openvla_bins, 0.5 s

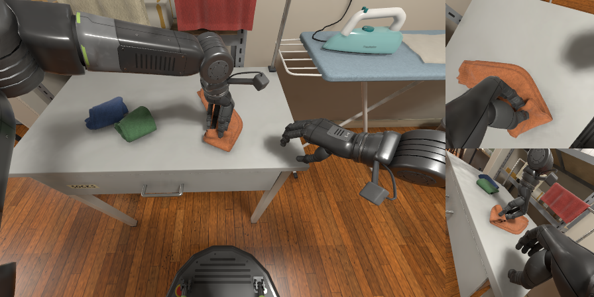R 183 4 453, -27 30 91, -66 -75 5, 40, tips 15 19 125, 21 74 125, 4 75 125, -13 75 122, -27 77 109. L -4 -50 524, -14 86 49, -29 44 -85, 1, tips 17 -37 125, 20 -54 126, 8 -52 126, -13 -47 122, -28 -49 109. Base. Head 0 46. Camera 1253, 0 -57 -82

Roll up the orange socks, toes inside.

128 128 128 128 128 128 107 128 128 128 128 128 128 128 128 128 128 128 128 128 128 128 129 127 128 137 131 126 0 127 131 130 129 126 129 128 127 128 128 126 128 127 126 128 128 128 128 128 128
